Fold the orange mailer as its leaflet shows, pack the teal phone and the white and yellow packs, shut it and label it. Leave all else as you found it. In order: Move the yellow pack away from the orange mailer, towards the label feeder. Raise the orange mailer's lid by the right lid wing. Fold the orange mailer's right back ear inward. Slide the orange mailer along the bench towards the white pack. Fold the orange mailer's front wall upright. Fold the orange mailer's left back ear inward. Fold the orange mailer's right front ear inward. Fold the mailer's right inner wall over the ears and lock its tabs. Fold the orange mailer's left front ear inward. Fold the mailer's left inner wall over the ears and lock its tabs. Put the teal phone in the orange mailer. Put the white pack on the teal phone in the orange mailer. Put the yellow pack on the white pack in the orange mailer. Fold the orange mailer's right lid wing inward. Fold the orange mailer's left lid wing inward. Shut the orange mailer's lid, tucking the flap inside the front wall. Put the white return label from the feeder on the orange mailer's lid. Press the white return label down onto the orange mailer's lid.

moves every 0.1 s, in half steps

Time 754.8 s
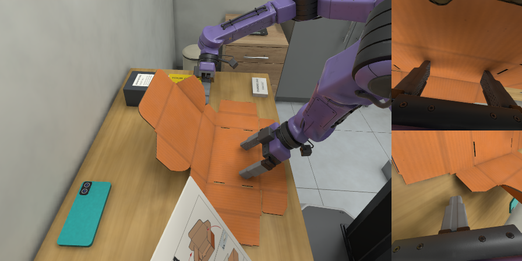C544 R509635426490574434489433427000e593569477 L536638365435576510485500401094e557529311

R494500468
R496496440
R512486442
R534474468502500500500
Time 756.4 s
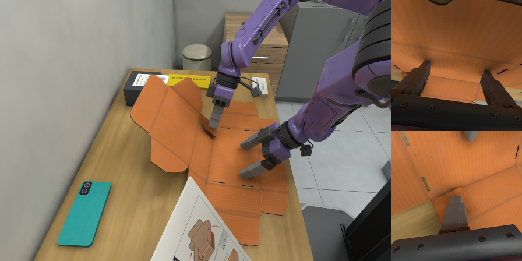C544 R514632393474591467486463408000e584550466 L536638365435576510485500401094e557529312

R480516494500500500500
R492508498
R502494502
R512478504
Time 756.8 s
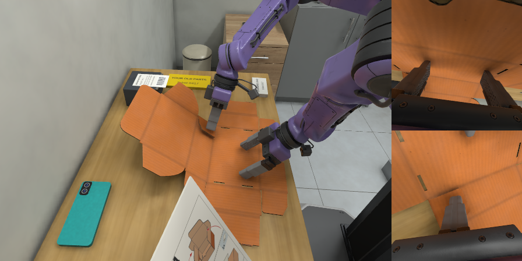C544 R514633393474591467486463408000e583551465 L536638365435576510485500401094e557529312

R526446504
R540422504502500498518e530452530
R560424526510498492500
R574446556520496484500
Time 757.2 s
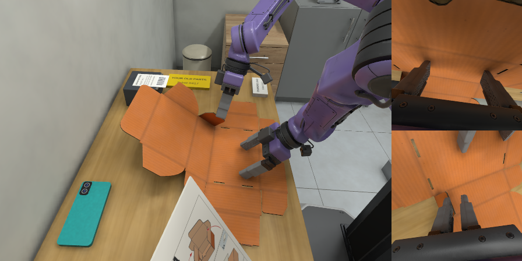C544 R522620396476592470486466407018e587544470 L536638365435576510485500401094e557529312

R568482590528496478500
R554510610528496476500e538482534
R541534622526498478500e536502536
R537546624522498480500e536514538
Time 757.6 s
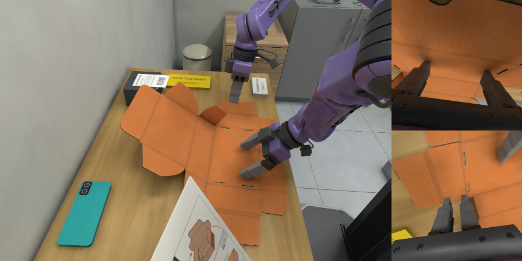C544 R532622415488598485484483403018e595539477 L536638365435576510485500401094e557529312

R535554622522498484500e536514536
R535558620520498484500e534518534
R535562618520498486500e532520530
R532562610518498486500e528522526
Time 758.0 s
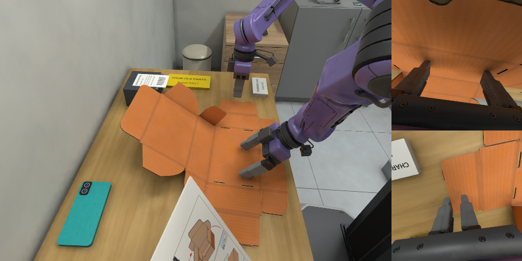C544 R539632436497600496485496401018e601542483 L536638365435576510485500401094e557529312

R522544576512498490500
R510522536
hold
hold
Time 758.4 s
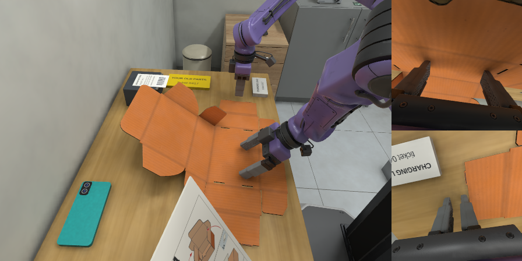C544 R541636443500600500485500401018e604544485 L536638365435576510485500401094e557529311

hold
hold
R498516502
R498530500
R498534498
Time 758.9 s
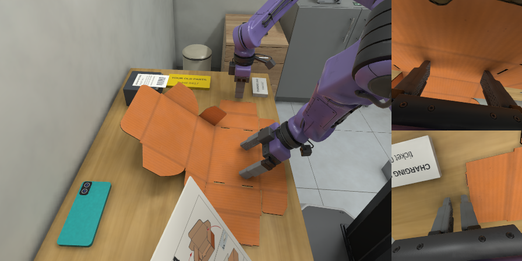C544 R542639443500600500485500401018e603545485 L536638365435576510485500401094e557529312

R498526494
R496514490
R496508484
R496504484
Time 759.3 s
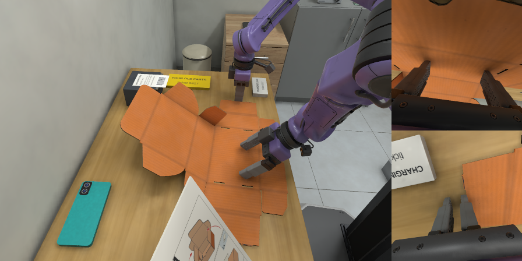C544 R541641441500600500485500401016e601546484 L536638365435576510485500401094e557529311

R496502488
R496496490
R496486490
R496476486494500500500
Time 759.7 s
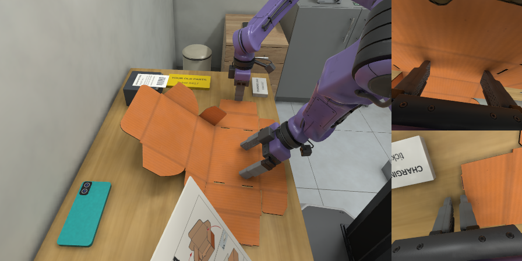C544 R541639441500600501485501401015e601545483 L536638365435576510485500401094e557529311

R496470482490500500500
R494468478482500502500e522504516
R494468472474500504500
R492470466468500504500
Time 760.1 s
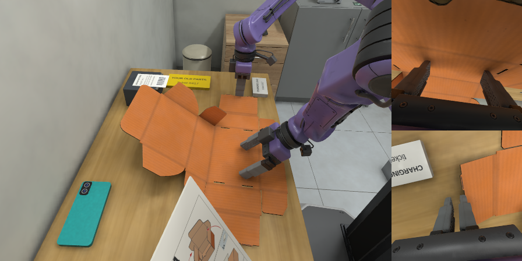C544 R541633439499600491485491402014e604545485 L536638365435576510485500401094e557529311

R492472458464500504500
R490476448462500504500
R486484442462500506500
R464494448474502510500
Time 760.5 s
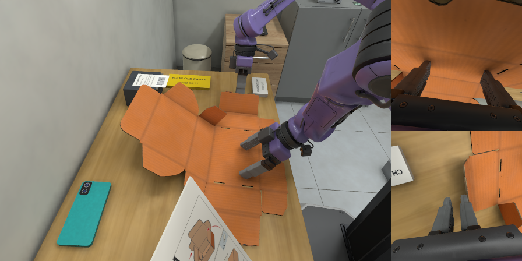C544 R539629430495595470486469406017e608547488 L536638365435576510485500401094e557529311

R446498460488504516500
R452502474
R472502492502502506500
R494500520514500496500e492494494
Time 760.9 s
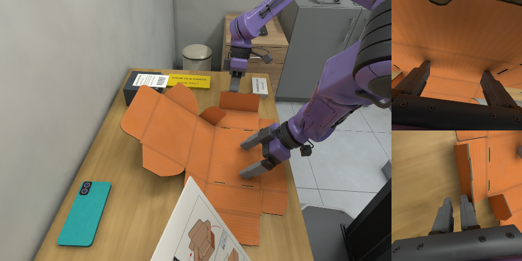C544 R533629427489594468486467407018e605547486 L535638365435576510485500401094e557529311

R504498548528500490500e492484492 L500516500
R510492572538500488500e498476494 L500500500
R514486578538496488482 L498486498498502492500
R532482546528482494500 L486486490494500472500
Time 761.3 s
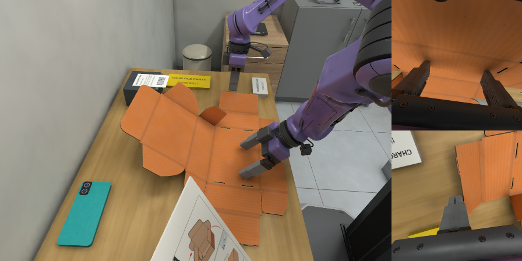C544 R535627439496599488486488402000e604544485 L535637365438578510484500401094e557528311

R552482504516464498500 L474492484490500448500
R564488476508452500500 L466502482490500432500e504488444
R564492468504448500500 L460504484492498428500e490520444
R558498468504448500500 L458504486492498426500e478554448
